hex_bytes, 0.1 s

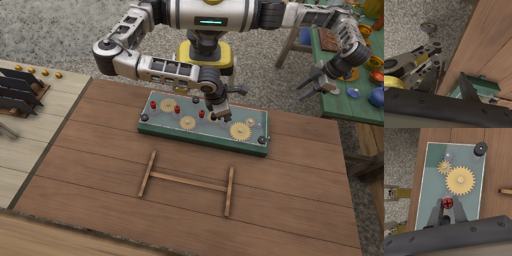R 144 612 422, 42 91 5, 13 0 -99, 21. L 443 612 534, -37 93 4, -13 0 -99, 48. Base. Camera 1559, 2 86 51, 100 -2 0

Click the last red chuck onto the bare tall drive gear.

7E9803834800800800FFB800800800800800800900800800800
